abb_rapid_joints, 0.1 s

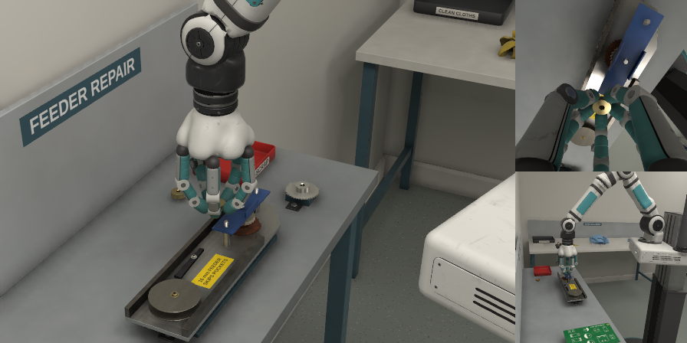R joints -17 32 110 0 38 -152, 541 149 113, 0 0 -100, -98 20 0, 20, tips 0 -17 146, 18 -4 146, 11 15 147, -10 15 147, -16 -5 147. Torso joints 816. Base. Camera -178 808 725, 60 -62 -50, -71 -70 2
MoveAbsJ [-17.0,32.3,109.7,0.4,37.7,-151.8], vmax, fine, tool0;
g_MoveTo 19.9;
Set_thumb [0.0,-17.2,146.2];
Set_index [17.5,-4.2,146.5];
Set_middle [10.7,15.2,146.7];
Set_ring [-10.4,14.7,146.7];
Set_little [-16.2,-4.7,147.0];
Set_torso [815.9];
Set_base [0.0,0.0,0.0];

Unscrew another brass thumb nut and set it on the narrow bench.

MoveAbsJ [-19.7,35.7,102.3,0.2,41.9,-128.8], vmax, fine, tool0;
g_MoveTo 4.4;
Set_thumb [0.0,-8.9,142.4];
Set_index [5.5,-0.2,140.5];
Set_middle [2.3,5.3,140.2];
Set_ring [-1.3,5.0,140.2];
Set_little [-4.4,-0.2,140.6];
